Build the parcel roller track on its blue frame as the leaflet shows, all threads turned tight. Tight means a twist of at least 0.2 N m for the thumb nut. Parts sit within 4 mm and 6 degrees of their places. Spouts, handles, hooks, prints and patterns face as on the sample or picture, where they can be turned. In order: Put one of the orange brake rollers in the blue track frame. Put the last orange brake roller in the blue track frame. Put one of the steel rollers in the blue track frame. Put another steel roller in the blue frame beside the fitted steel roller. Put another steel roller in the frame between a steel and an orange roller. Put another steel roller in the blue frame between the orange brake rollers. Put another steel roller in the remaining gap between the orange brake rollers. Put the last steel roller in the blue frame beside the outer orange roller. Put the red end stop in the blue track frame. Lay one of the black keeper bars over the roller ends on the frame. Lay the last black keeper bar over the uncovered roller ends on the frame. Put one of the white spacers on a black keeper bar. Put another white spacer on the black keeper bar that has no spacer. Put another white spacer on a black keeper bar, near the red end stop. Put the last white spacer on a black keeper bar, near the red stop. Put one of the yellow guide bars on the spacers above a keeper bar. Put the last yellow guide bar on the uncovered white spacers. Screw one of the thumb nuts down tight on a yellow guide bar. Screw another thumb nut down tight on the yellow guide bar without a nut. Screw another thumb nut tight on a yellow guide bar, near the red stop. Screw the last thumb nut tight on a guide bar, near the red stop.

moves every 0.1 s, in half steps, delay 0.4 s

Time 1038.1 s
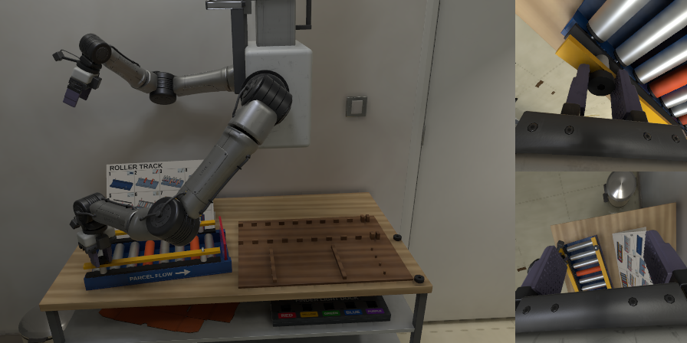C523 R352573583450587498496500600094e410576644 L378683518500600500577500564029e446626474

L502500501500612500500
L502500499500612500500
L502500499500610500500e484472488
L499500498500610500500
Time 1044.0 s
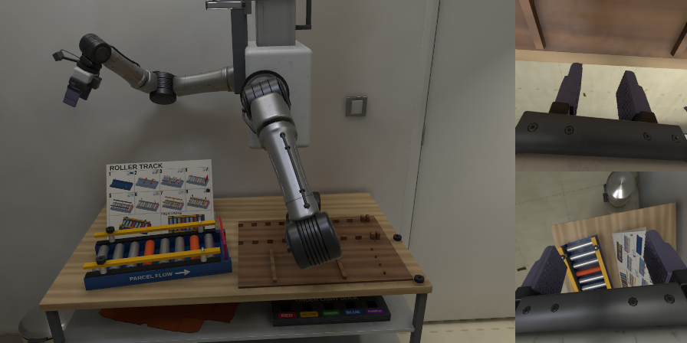C523 R352573583450587498496500600094e410576644 L536684516500600500600500495043e529618437

L612510498501470498500
L610512498500470500500
L608512499500468500500e551494531
L611510500500468500500e548496534
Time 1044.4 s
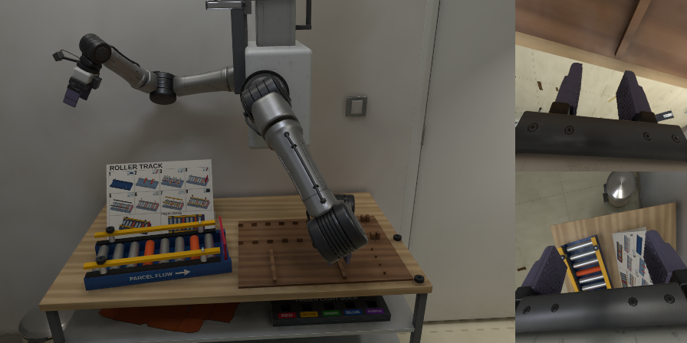C523 R352573583450587498496500600094e410576644 L560686516499600500598501518043e541616440

L610510498499470498500
L610512498499470498500
L606514500500468500500
L596516499500468500500
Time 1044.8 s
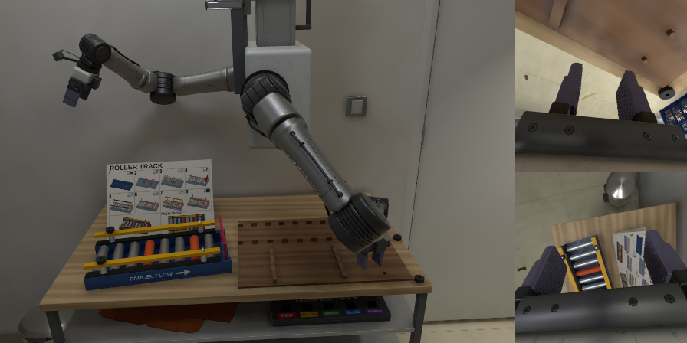C523 R352573583450587498496500600094e410576644 L584689516499600500591500540043e553613446

L579518499499470498500
L549518498499474498500
L525512499500480500500
L508508500500488500500
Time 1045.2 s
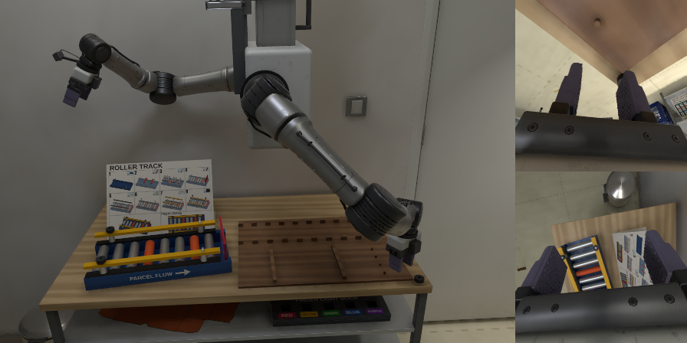C523 R352573583450587498496500600094e410576644 L608692516499600500580501560043e565612455

hold
hold
hold
hold
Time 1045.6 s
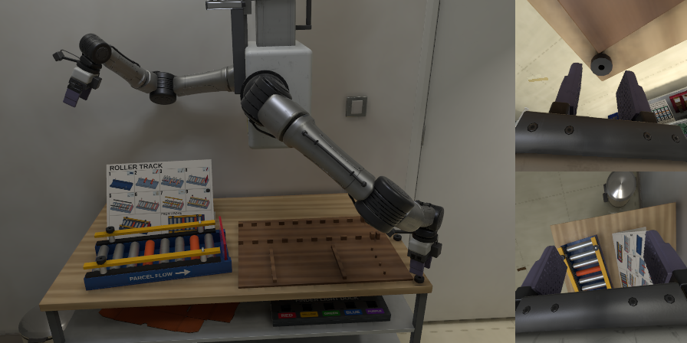C523 R352573583450587498496500600094e410576644 L620695515499600500567501575043e570611462

L500512500
L499524498
L498534499e491520513
L498534501
L498530501
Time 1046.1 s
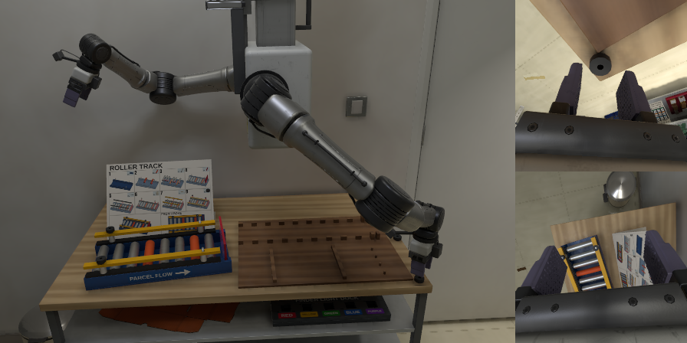C523 R352573583450587498496500600094e410576644 L620695515500600500565500576043e571611463

L500522500
hold
L500502500
L502500499502500499481
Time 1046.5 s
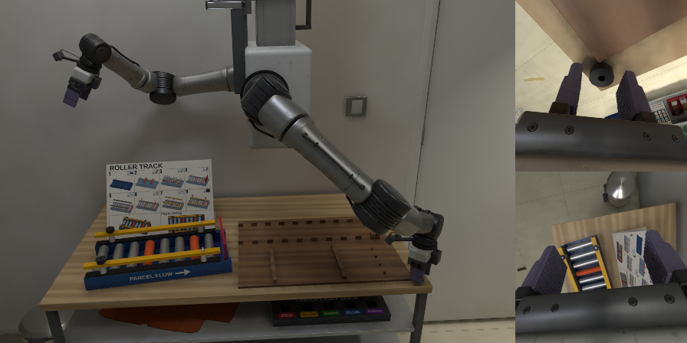C523 R352573583450587498496500600094e410576644 L620702515500600500565500576043e570615466

hold
L500500500500500500500
hold
hold
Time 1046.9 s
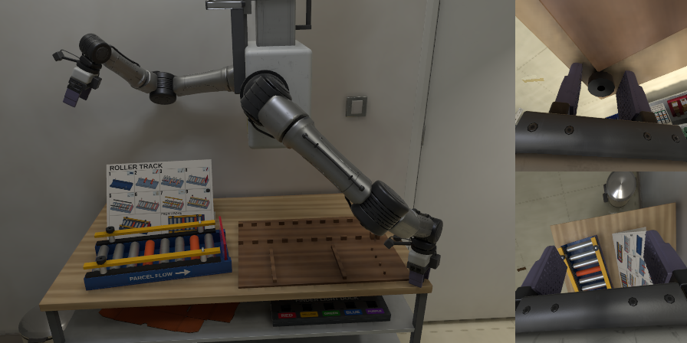C523 R352573583450587498496500600094e410576644 L620705515500600500565500576043e569616467

L500500500
hold
L500500500500500500496
hold
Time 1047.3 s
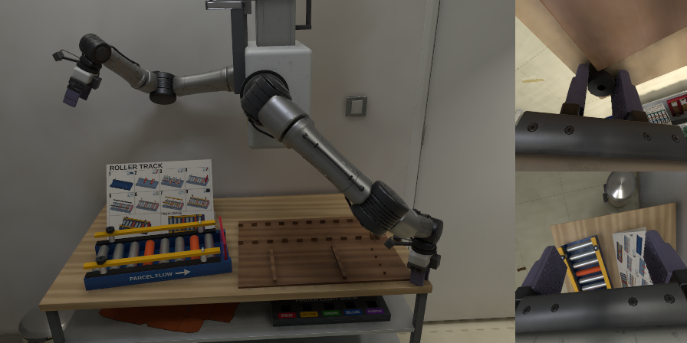C523 R352573583450587498496500600094e410576644 L620705515500600500565500576029e569616467

hold
Le494508500
Le482522501
Le474530504
Le473532506
Le473532508
Le474532510
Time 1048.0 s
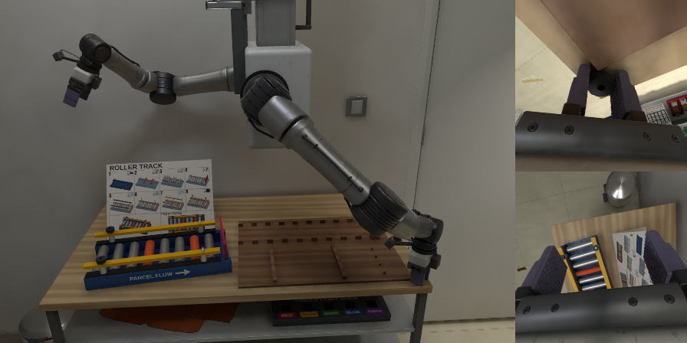C523 R352573583450587498496500600094e410576644 L620705515500600500565500576028e569617467

Le474530512
L501486502500498500500
L500466500500494500500
L499442498500482500500e502482472
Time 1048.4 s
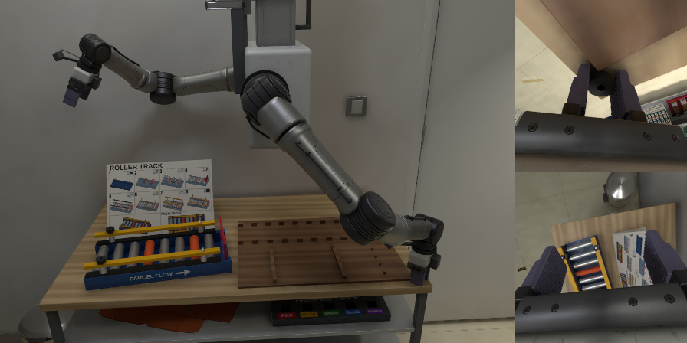C523 R352573583450587498496500600094e410576644 L620705515500600500565500576028e563623468

L496426501500468500500e502476466
L476436509500462500500
L453458516500462500500
L426478526500462500500
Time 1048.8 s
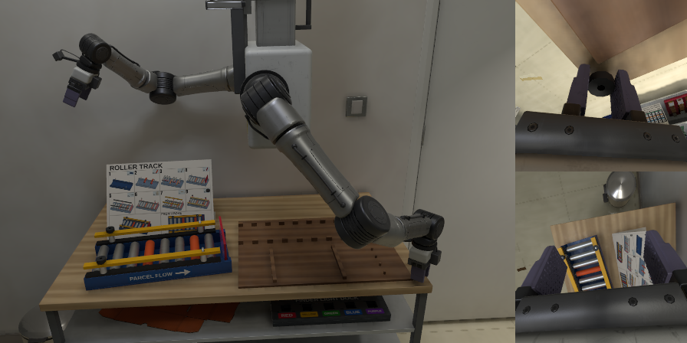C523 R352573583450587498496500600094e410576644 L620700515500600500562500578028e560626468

L408488534501462502500
L398492537501462502500e471506479
L396492537501462502500e470510484
L396492535500462500500e476510488
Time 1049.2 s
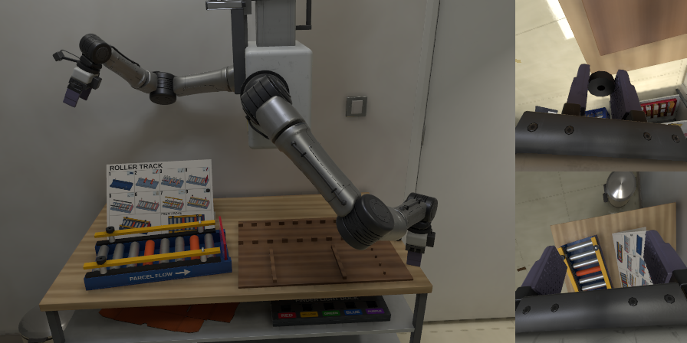C523 R352573583450587498496500600094e410576644 L613688518501600500538500592028e559621460

L396492537500462500500e481510493
L396490537500462500500e483512499
L396490537501462502500e485514505
L398492537499462502500e486518510
